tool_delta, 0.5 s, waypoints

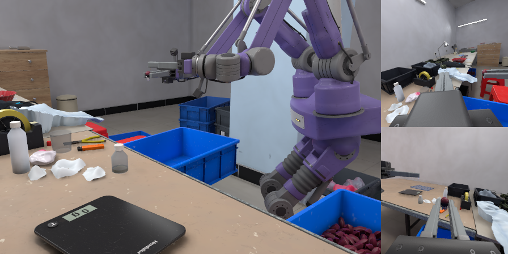R -151 127 1229, -52 0 -85, -85 -1 52, 19. L -117 76 1045, -94 -1 33, 33 2 94, 0. Camera 333, 0 25 97, 100 0 0

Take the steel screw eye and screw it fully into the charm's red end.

R500500500500500500490 L522624551504519499499
